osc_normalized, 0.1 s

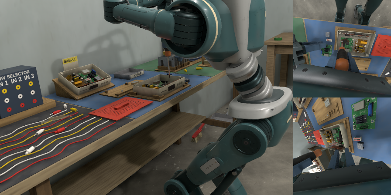R 345 -183 117, 0 67 -74, 0 -74 -67, 19. L 345 -93 195, -2 -1 -100, 12 99 -1, 29. Base. Camera -393 971 376, 61 -73 -31, -78 -62 -8

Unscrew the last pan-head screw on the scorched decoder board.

[0.000, 0.000, 0.000, 0.000, 0.000, 0.000, 0.65, 0.002, 0.005, -0.003, -0.012, 0.003, -0.318, 1.00, 0.000, 0.000, 0.000]
